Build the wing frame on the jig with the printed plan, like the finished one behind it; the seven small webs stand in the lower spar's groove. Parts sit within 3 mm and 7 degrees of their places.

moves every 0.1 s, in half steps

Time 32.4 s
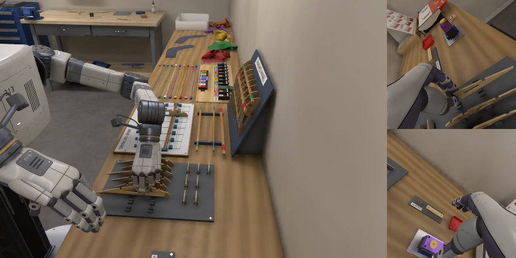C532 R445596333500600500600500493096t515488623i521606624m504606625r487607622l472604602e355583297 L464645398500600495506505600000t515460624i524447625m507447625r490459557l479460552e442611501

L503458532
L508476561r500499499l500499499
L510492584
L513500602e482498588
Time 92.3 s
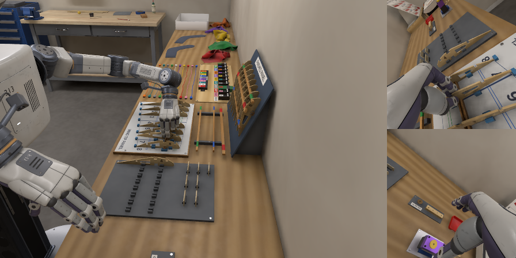C532 R445596333500600500600500493096t515488623i521606624m504606625r487607622l472604602e355582297 L474652480501600492500508600000t514460624i523448626m506446625r490457556l478458551e413610557

L499510502
L499512502
L500506500
hold
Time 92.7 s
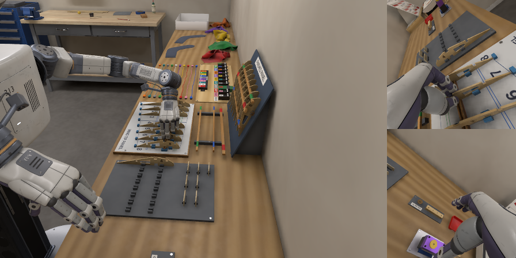C532 R445596333500600500600500493096t515488623i521606624m504606625r487607622l472604602e355582297 L473653480501600492501508600000t514460624i523447626m506446625r490457556l478458551e413611557

hold
Lt502490496i499507497m500504498
Lt501496499i500502499m500501499
Lt500501500i500499500m500499500
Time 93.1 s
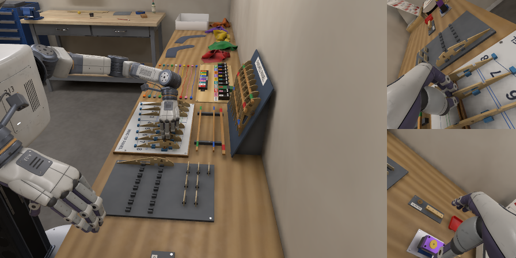C532 R445596333500600500600500493096t515488623i521606624m504606625r487607622l472604602e355582297 L473653480501600492500508600000t514460624i524447626m506446625r490457556l478458551e413611557

Lt500503500i500497500m500497500
Lt500505500i500494500m500495500
Li499496500
Lt500502500i499495500m500498500r500501502l500501502
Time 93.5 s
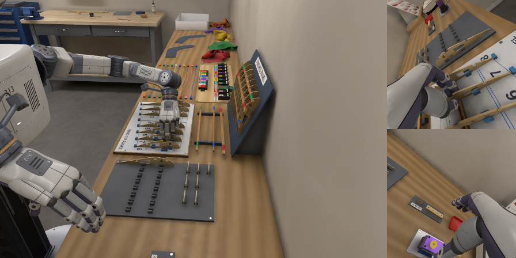C532 R445596333500600500600500493096t515488623i521606624m504606625r487607622l472604602e355582297 L473653480501600492501508600009t514465624i523442626m506441625r490457556l478458551e413611557

Lr500503504l500501503
L500498500t501500500i500499499r500502506l501502506
L500490500r500501504l500501504
L500480500m501500500l500500503
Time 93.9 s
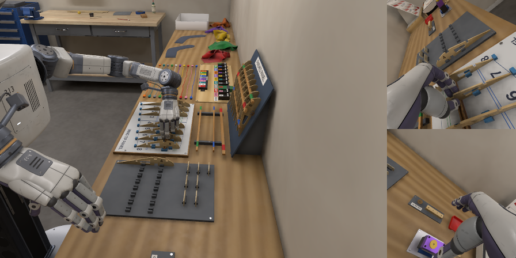C532 R445596333500600500600500493096t515488623i521606624m504606625r487607622l472604602e355582297 L473652480500600492500508600010t515465624i523440625m506441625r490460562l478460556e413610557

L501462498i501500500r500500502l500500502
L500446496r500500502
L496448480501502498500r500500502
L492460459r500500502l500500501
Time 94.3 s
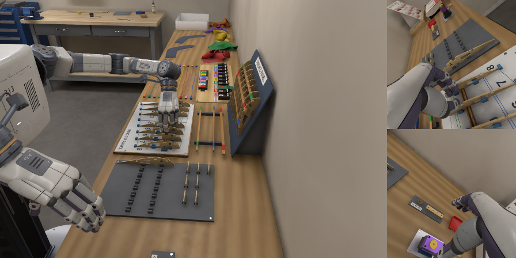C532 R445596333500600499600500493096t515488623i521606624m504606625r487607622l472604602e355582297 L473642477501600492501508600010t515465624i524440625m507441625r490460564l478460558e414607557

L488478435502504501500r500500502e532494473
L485492416504504502500e540500461
L482500404504504502500l501501501e545506450
L480500399502504501500e545508444
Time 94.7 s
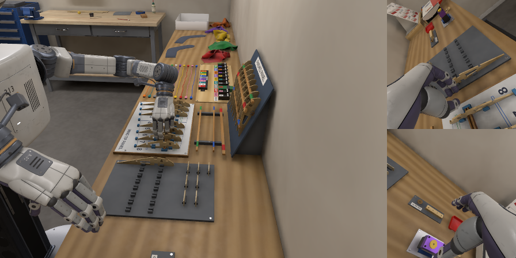C532 R445596333500600499600500493096t515488623i521606624m504606625r487607622l472604602e355582297 L470640461500600495504505600010t515465624i524440625m507441625r490460566l478460559e422607549

L483504407502504501500e540508446
L485510418502504501500e534508450
L490524445
L493536466500502500500
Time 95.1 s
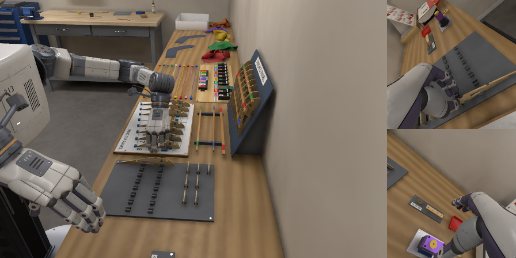C532 R445596333500600500600500493096t515488623i521606624m504606625r487607622l472604602e355582297 L467644444499600496506504600010t515465624i524440625m507441625r490460566l479461560e430609538

L496536485
L498526495
L500514500
hold
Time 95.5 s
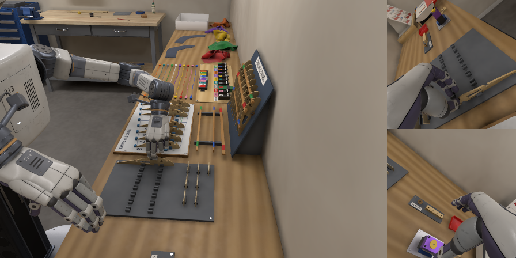C532 R445596333500600500600500493096t515488623i521606624m504606625r487607622l472604602e355582297 L466648442499600496507504600010t515465624i524440625m507441625r490460566l479461560e430612537

hold
hold
L502502501
L504508502
L504518502
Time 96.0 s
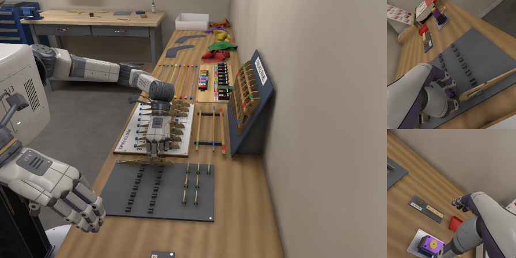C532 R445596333500600500600500493096t515488623i521606624m504606625r487607622l472604602e355582297 L467650443499600496507504600010t515465624i524440625m507441625r490460566l479461560e429613537

L501524503497500501500
L499522502
L500514500
L500508500
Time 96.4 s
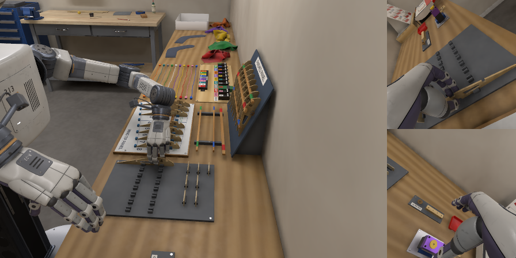C532 R445596333500600500600500493096t515488623i521606624m504606625r487607622l472604602e355582297 L467654443499600495507505600010t515465624i524440625m507441625r490460566l479461560e428615537

hold
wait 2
Lt500496500i500505500m500505500
hold
Lt500496500i500505500m500505500
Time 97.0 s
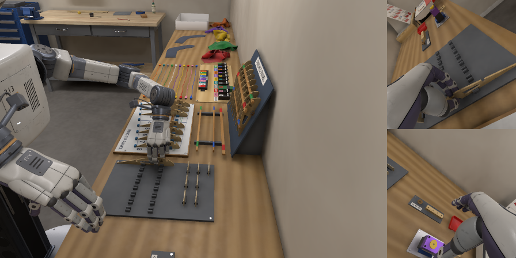C532 R445596333500600500600500493096t515488623i521606624m504606625r487607622l472604602e355582297 L467654443499600495507505600004t515463624i524444625m507444625r490460566l479461560e428615537

Lt500496500i500505500m500505500
Lt500499500m500502500
Lt500495498i499502499m499502499r500500499
Lt501489496i498503498m499504497r500500497l500500498
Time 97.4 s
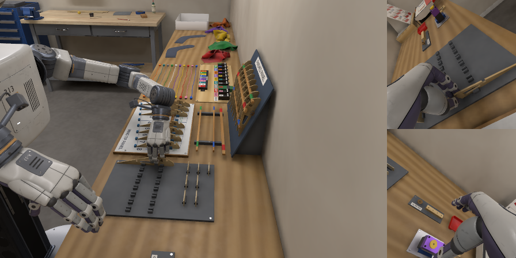C532 R445596333500600500600500493096t515488623i521606624m504606625r487607622l472604602e355582297 L467654443499600495507505600000t515462625i524447626m507446626r490460566l479461560e428615537

Lt502485494i498505497m499505496l501500497
Lt502487495r500500497
Li499507497m500507497r500500497l501499497
L500498500r500500497
